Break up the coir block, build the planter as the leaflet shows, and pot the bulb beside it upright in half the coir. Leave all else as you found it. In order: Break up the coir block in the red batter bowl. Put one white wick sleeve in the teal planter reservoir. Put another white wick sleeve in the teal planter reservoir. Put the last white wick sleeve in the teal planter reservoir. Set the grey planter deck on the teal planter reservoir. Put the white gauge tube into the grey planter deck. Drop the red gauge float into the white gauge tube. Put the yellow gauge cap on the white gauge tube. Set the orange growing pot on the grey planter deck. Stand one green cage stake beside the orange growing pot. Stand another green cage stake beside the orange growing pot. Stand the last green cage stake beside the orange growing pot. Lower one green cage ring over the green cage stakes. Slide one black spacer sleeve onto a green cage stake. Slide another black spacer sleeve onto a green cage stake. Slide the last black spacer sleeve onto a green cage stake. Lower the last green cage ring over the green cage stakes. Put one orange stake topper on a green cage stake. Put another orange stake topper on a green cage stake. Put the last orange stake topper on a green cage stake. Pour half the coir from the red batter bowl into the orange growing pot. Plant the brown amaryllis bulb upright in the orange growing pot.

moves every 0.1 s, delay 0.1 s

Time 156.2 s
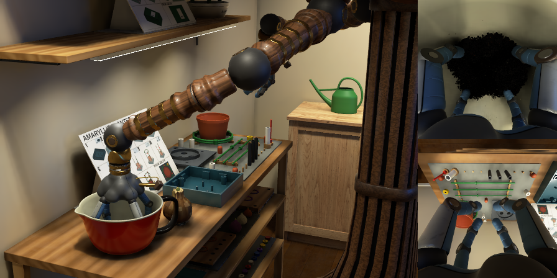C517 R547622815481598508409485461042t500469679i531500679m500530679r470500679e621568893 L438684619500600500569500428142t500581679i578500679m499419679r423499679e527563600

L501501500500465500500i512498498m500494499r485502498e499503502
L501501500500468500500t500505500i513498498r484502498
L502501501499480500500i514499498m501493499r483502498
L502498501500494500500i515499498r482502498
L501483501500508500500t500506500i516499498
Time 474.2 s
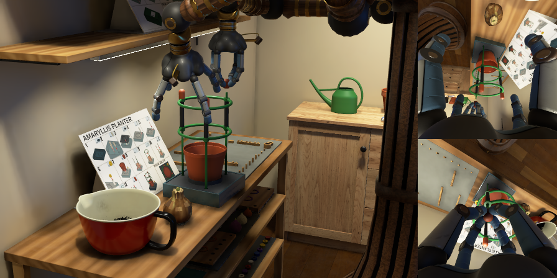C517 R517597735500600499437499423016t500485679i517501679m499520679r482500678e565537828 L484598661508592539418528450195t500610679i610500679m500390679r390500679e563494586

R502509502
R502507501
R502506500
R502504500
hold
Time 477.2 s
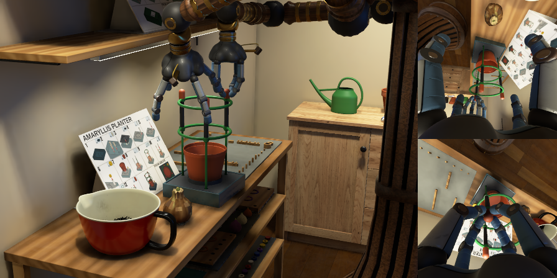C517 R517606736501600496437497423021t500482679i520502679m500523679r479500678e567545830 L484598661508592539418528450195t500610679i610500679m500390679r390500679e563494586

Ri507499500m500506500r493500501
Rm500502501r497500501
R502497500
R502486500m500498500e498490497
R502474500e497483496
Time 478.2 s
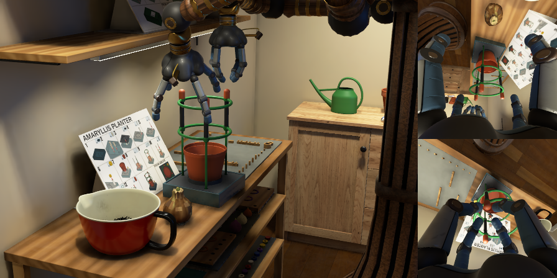C517 R517592736500600496437497423036t500472679i528501679m500528679r472500679e566536830 L484598661508592539418528450195t500610679i610500679m500390679r390500679e563494586

hold
hold
B497503501
B491509502
B483516504
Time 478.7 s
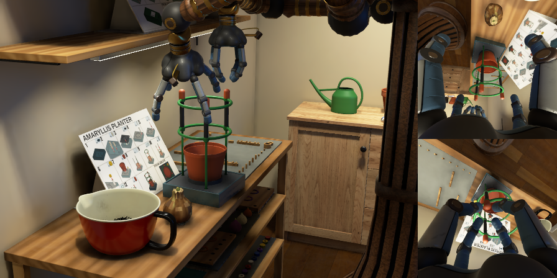C517 R517592736501600495437497423036t500472679i528501679m500528679r472500679e566536829 L484598661508592538418528450195t500610679i610500679m500390679r390500679e564494585

B477522506
R504498495 B471528508
B466533509
B462537510
B458540511
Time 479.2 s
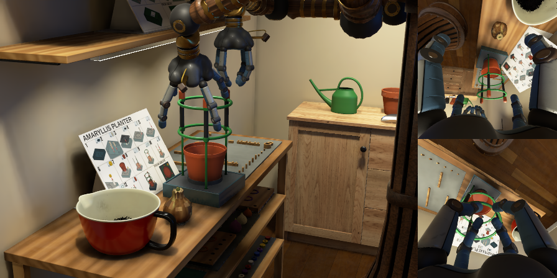C517 R521592717501600496438497421036t500472679i528501679m500528679r472500679e569536808 L490598641507592539419528448195t500610679i610500679m500390679r390500679e573494564

B455543511
B452545512
B451546513
B451547513
B451547513
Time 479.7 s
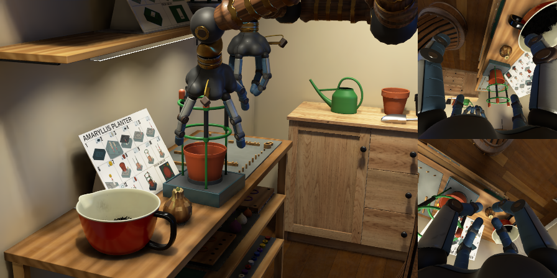C517 R533592674501600496442497418036t500472679i528501679m500528679r472500679e575536772 L505598598505592539422528445195t500610679i610500679m500390679r390500679e590494527

B452545512
B455542512
B459540511
B463536510
B468531508
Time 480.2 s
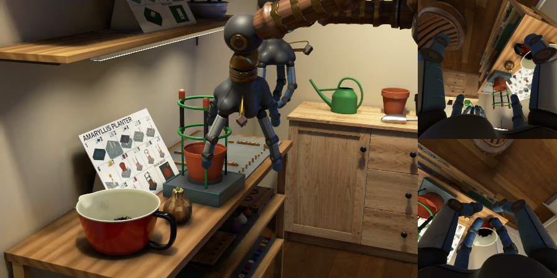C517 R545592638501600496446497416036t500472679i528501679m500528679r472500679e583536734 L520598560503592539424528441195t500610679i610500679m500390679r390500679e609494491

B473526507
B478521506
B484515504
B492508502
hold
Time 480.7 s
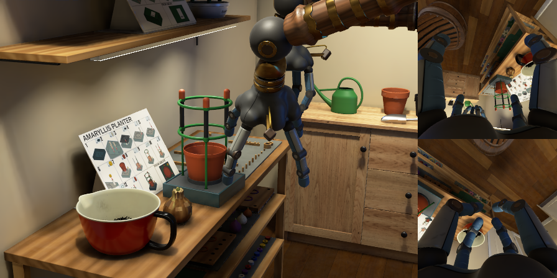C517 R553592613501600496448497415036t500472679i528501679m500528679r472500679e589536714 L531598535502592540426528439195t500610679i610500679m500390679r390500679e620494471

L501499503499500500500
L501499502
hold
hold
R504504520500497501500t500498500i502499500m500501500r499500500 L493510509499506504500t500498500i498500500m500501500r502500500
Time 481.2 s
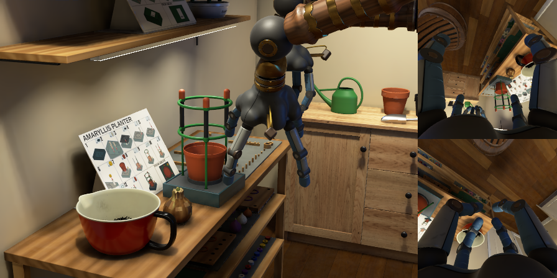C517 R553592613501600496448497415036t500472679i528501679m500528679r472500679e589536713 L531598535502592539426527439195t500610679i610500679m500390679r390500679e620493471

R503511544499494502500t500493500i507499500m500507500r493500500 L483522521498511508500t500492500i493500500m500507500r507500500e470517504
R501514556498494502500t500487500i513500500m500512500r488500500 L477526529497513510500t500488500i488500500m500512500r512500500e466518506
R501513556499494502500t500484500i517500500m500517500r483500500 L477525530496513510500t500489500i490500499m500511499r511500499e466519507
R502513553499494502500t500483500i518500500m500518500r482500500 L478525529496513510500t500492500i490500499m500510499r510500499e466517509
R503512549499493502500t500483500i519500500m500519500r481500500 L477526527496513511500t500495500i490500500m500511500r511500500e465516512
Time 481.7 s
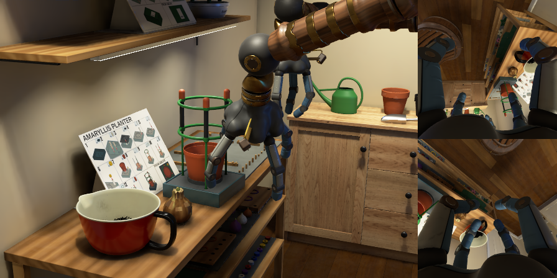C517 R553598634498600494456494410059t500460679i539500679m500538679r462500679e597541733 L522609544497593535413515453176t500598679i598500680m500402679r402500679e608501472

R503512549500493502500t500482500i519500500m500519500r481500500 L475527528495514512500t500496500i489500500m500512500r512500500e462515516
R502512549500494502500t500486500i515500500m500515500r485500500 L473527532494514513500t500494500i489500500m500506500r510500500e460513520
R501513551499494502500e529509535 L472525536493513514500t500493500i496500500m500505500r505500500e457508526
R500513552499494502500e530508533 L471522538491512514500t500492500i496500500m500504500r503500500e455503532
R499513552499494502500e530509530 L471517540488510514500t500502500i496500500m500505500r505500500e454503537
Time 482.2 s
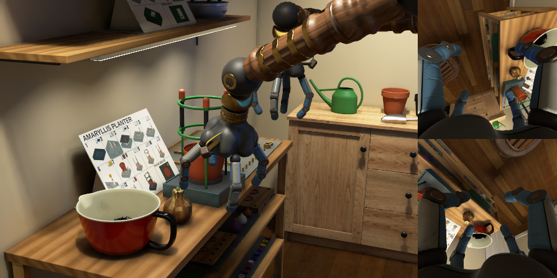C517 R554605661495600492469490406107t500436679i563500679m500563679r437500679e612547755 L506624561485595529403492477154t500588679i584500679m500414679r416500679e588507482

R500513552499494502500e530510527 L471513541486507514500t500495501i484500500m500516500r516500500e454507540
R499512551500494502500e530509525 L472510541484505514500t500498500i499500500m500501500r500500501e453507547
R499512550500493502500e530509522 L474512540484504514500t500493500i496500500m500504500r503500500
R499513550499493502500e530509520 L476521537488506514500t500498499i507500500m500493500r492500500
R498513550499494502500e529508518 L478531532493509514500
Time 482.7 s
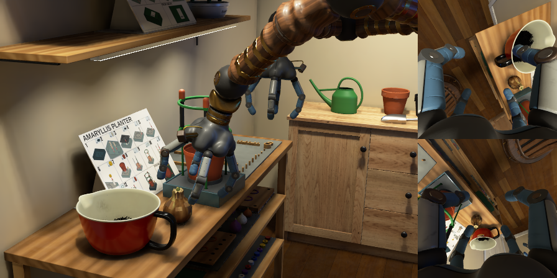C517 R552612687493599489480488403109t500435679i564500679m500564679r436500679e631552771 L491632580468594510405468496140t500583680i576500679m500424679r424500680e564510504

R498513550500494502500e528509516 L480538527497511514500
R498512549500494502500e526507514 L482539523500512514500
R496513549499494503500e521506510 L484538520502512513500
R493513549499494503500 L486537518503512512500
R491514548499494502500 L487536517503511512500
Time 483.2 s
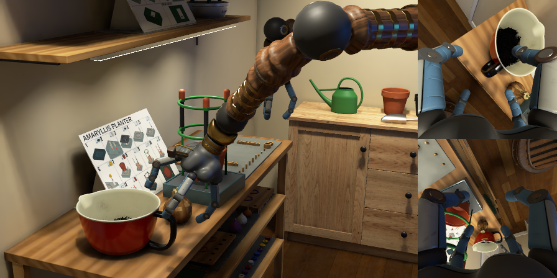C517 R550620717490598486494485401109t500435679i564500679m500564679r436500679e647556780 L477653597446583512419445517143t500582679i581500679m500419679r418500679e555532513

R489514547500494502500 L488533515503510511500
R486514547500494503500e502505500 L493520509502506507500
R484514546500494503500e499503499
R482514545500494503500e494504496 L501499500501500501500
R481514544500494503500e488505493
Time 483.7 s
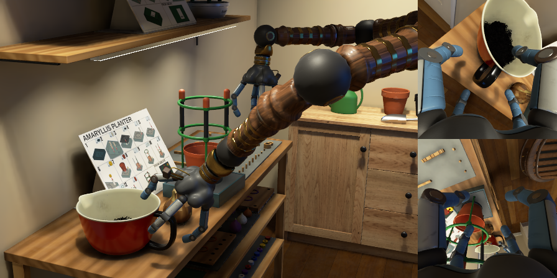C517 R543628741489598482506483402109t500435679i564500679m500564679r436500679e652560782 L471666603437575523430433526143t500582679i581500679m500419679r418500679e556552513

R479515544500494503500e483504491
R477515543500494503500
R477515543500495503500
R479513540500495503500
R488508524 L501499499
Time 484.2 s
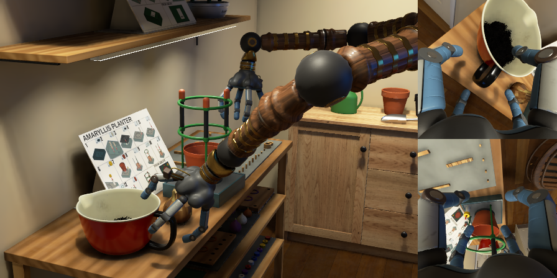C517 R530638768487597478520481404109t500435679i564500679m500564679r436500679e644562777 L471666604437574523430433526143t500582679i581500679m500419679r418500679e557552512

R496501506501499501500
hold
hold
hold
hold
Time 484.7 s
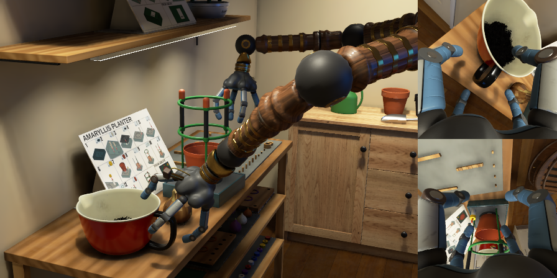C517 R526640775486597478523482405109t500435679i564500679m500564679r436500679e640563775 L471666603437574523430433526143t500582679i581500679m500419679r418500679e557552512

R500500500 L500500501
R500500500
R500499499 L501500500
hold
hold
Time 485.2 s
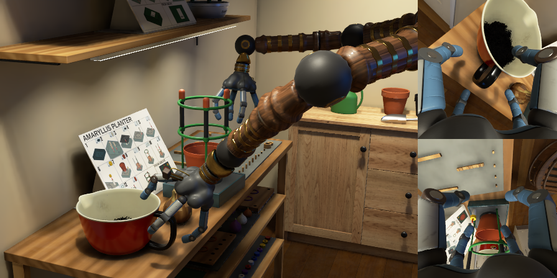C517 R526640775486597478523482404109t500435679i564500679m500564679r436500679e640563775 L471666604437574523430433526143t500582679i581500679m500419679r418500679e557552512

hold
L502510504
L503522507500501500500
L503525506
L502521501
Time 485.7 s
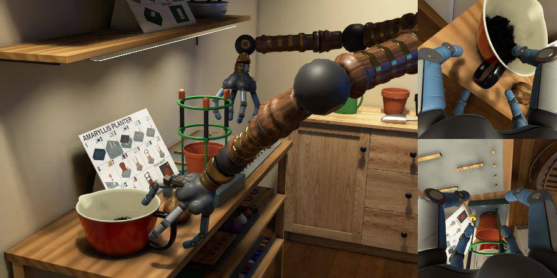C517 R526640775486597478523482404109t500435679i564500679m500564679r436500679e639563775 L472671605437574524430433526143t500582679i581500679m500419679r418500679e556557514

L506514498
L511506496
L516501494
L519499493
L524500492
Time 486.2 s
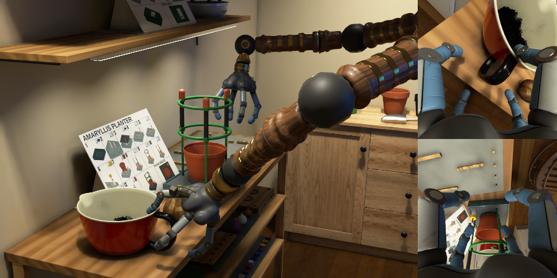C517 R526640775486597478523482404109t500435679i564500679m500564679r436500679e640563775 L476678604437574524431433526146t500584679i581500679m500419679r418500679e559563513

L527500490
L529500489
L529499489t500495501
L526499490e514508486
L523500492t500495501
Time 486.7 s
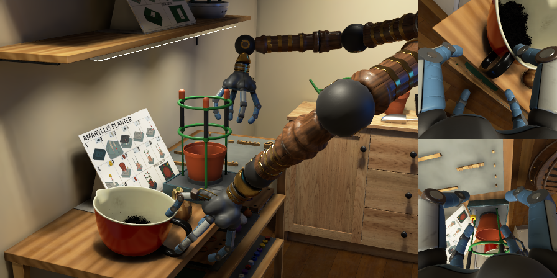C517 R526640774486597478523482404109t500435679i564500679m500564679r436500679e639563775 L490678599437574524431433526146t500584679i581500679m500419679r418500679e566564504

L519500494t500495500
L515500495t500494500
L508500497t500493500
hold
L497499501t500493500
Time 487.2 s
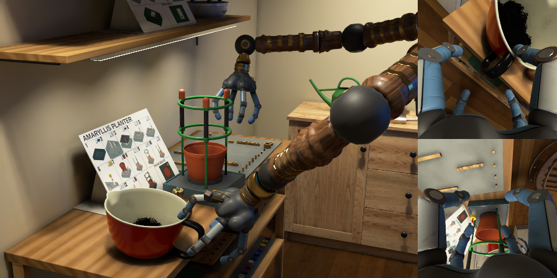C517 R526640775486597478523482404109t500435679i564500679m500564679r436500679e639563774 L497678596437574524431433526146t500584679i581500679m500419679r418500679e571567498

L492497503500500501500
L490496503501500502500
L492496503501500503500
L494496502502500507500
L496495501504500511500
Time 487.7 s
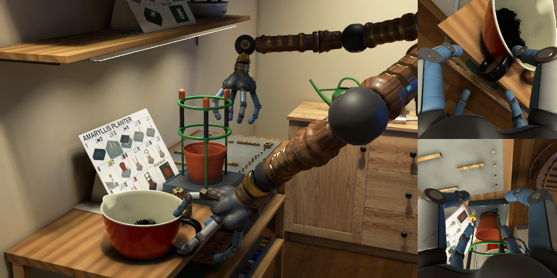C517 R526640775486597478523482404109t500435679i564500679m500564679r436500679e639563774 L493677598434571525434430525142t500581679i581500679m500419679r418500679e571567499

L499494500505500513500
L499494500505500513500
L499495500504500509500t500500499
Lt500504500
hold
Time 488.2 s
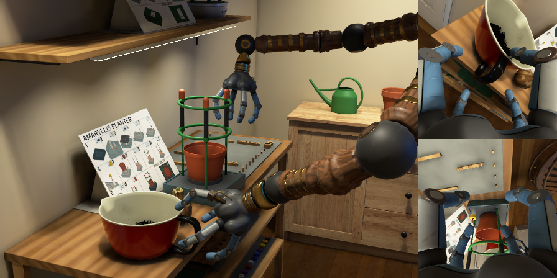C517 R526640774486597478523482404109t500435679i564500679m500564679r436500679e639563774 L492674598423556530447417520140t500578679i581500679m500419679r418500679e584582494

Lt500503500
L501500500500500501500
L500501499502500506500t500501500
L499503499504501510500
L500504500505501512500
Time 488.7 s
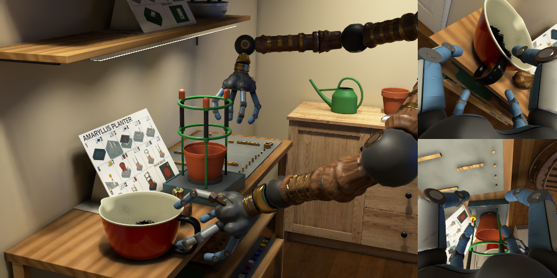C517 R526640775486597478523482404109t500435679i564500679m500564679r436500679e639563774 L491674598421553530451415519143t500582679i581500679m500419679r418500679e587586494

L499505499505501513500
L499505500505501513500
L499504500505501513500
L499503501505501513500
L500503500505500513500
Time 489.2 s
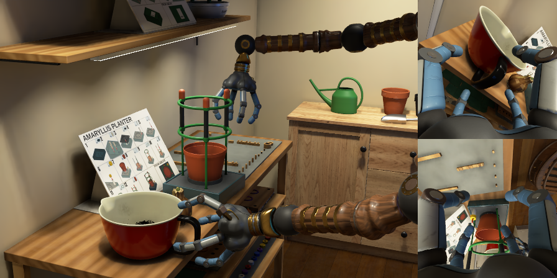C517 R526640774486597478523482404109t500435679i564500679m500564679r436500679e639563774 L489676598411528536474404511144t500582679i581500679m500419679r418500679e607608498

L500503500505500513500e521528522
L500502500505500512500e501513515
L500500501503500507500
L500499501501500503500
hold
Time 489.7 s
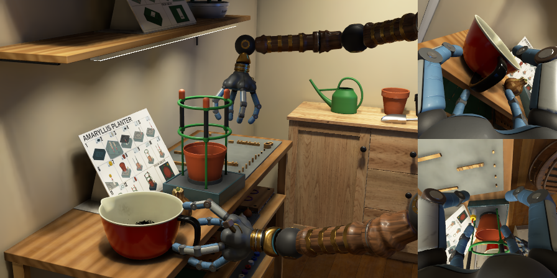C517 R526640775486597478523482404109t500435679i564500679m500564679r436500679e639563774 L488677599408509538492400503144t500582679i581500679m500418679r418500679e616619505

Lt500497500i498500500m500503500r502500500
Lt500495500i496500500m500505500r504500500
Lt500495500
Li496500500m500505500r504500500
Li496500500m500505500r505500500
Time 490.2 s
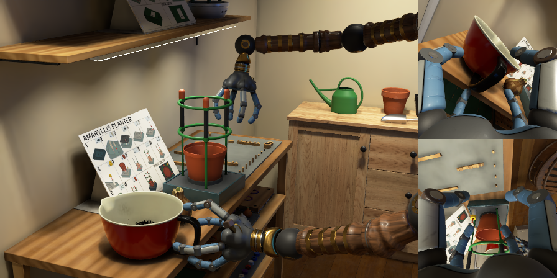C517 R526640775486597478523482404109t500435679i564500679m500564679r436500679e639563774 L488677599408508538492400503136t500578679i579500679m500422679r421500679e616620506

Lt500499500i496500500m500505500
Lt500498500i495500500m500505500r505500500
Lt500497500i495500500m500505500r505500500
Lt500495500i495500500m500505500r505500500
Lt500495500i495500500m500505500r505500500
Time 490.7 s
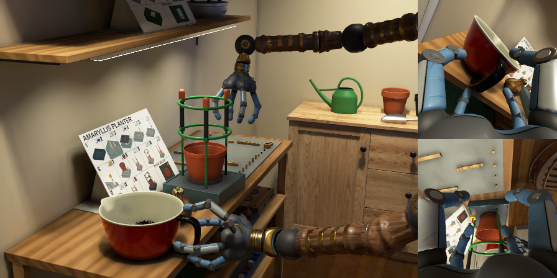C517 R526640775486597478523482404109t500435679i564500679m500564679r436500679e639563774 L488677599408508537492400503126t500575679i573500679m500429679r427500679e616619506

Lt500495500i495500500m500505500r505500500
Lt500495500i495500500m500501500r505500500
Lt500495500i495500500m500499500r505500500
Lt500495500i495500500m500499500r505500500
Lt500495500i495500500r505500500
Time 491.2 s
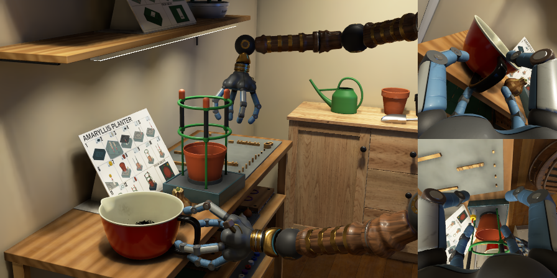C517 R526640775486597478523482404109t500435679i564500679m500564679r436500679e639563774 L488677599408508537492400503116t500567679i565500679m500431679r435500679e616620506

Lt500495500i495500500r505500500
Lt500495500i495500500r505500500
Lt500495500i494500500r506500500
Lt500495500i494500500r506500500
Lt500495500i494500500r506500500
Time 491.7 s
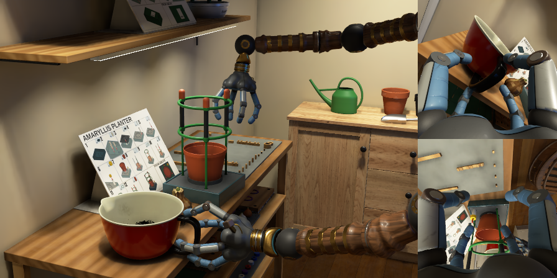C517 R526640775486597478523482404109t500435679i564500679m500564679r436500679e639563774 L488677599408508537492400503108t500559679i558500679m500431679r443500679e616619506

Lt500495500i494500500r506500500
Lt500499500i494500500r506500500
Li494500500r506500500
Lt500501500i494500500r506500500
Li494500500r506500500
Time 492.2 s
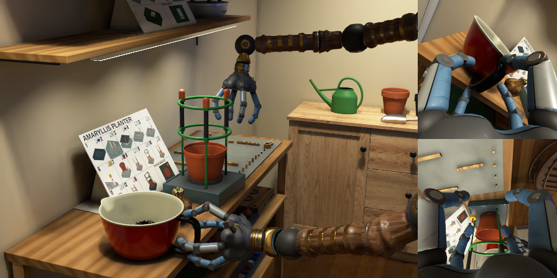C517 R526640775486597478523482404109t500435679i564500679m500564679r436500679e639563774 L488677599408508537492400503106t500557679i549500679m500431679r451500679e616619506

Li494500500r506500500
Li494500500r506500500
Li494500500r506500500
Li494500500r506500500
Li494500500r506500500
